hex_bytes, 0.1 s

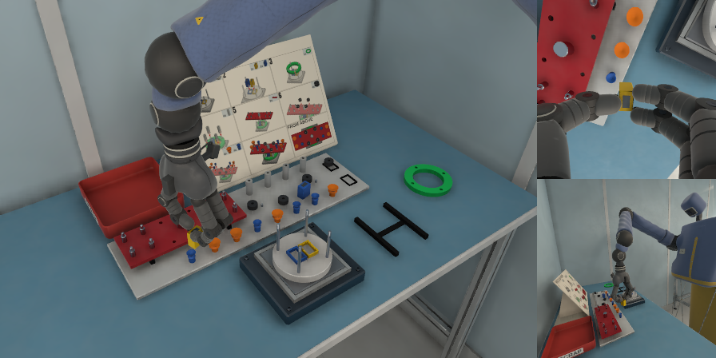R -137 641 642, 2 100 -2, 80 -3 -60, 11, tips 0 -18 158, 15 16 160, -15 16 160. Base. Camera 755, 0 63 78, 100 0 0

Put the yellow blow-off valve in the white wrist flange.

8838DA77F7F980769CFFF8008008008007F27FC8007F37FB800800800
